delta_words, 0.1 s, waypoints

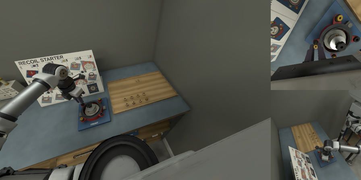R -332 480 320, -1 100 1, 95 1 -32, 13. Base. Camera 574, 0 76 65, 100 0 0

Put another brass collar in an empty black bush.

R right 1 down 4 close 13 B500500500
